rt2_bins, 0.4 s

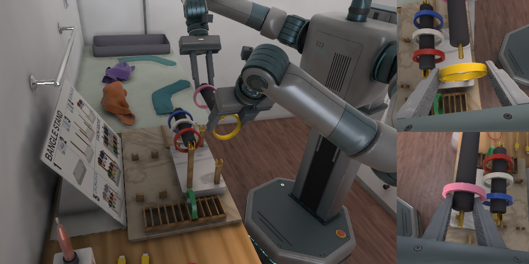R 579 -122 274, 19 57 -80, 95 -32 0, 35. L 647 87 271, -16 -54 -82, -96 28 1, 79. Base. Camera 1072 590 682, -46 -69 -56, -85 53 4

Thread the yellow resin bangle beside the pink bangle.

0 128 128 128 128 128 128 255 126 122 129 128 128 126 117 128 128 128
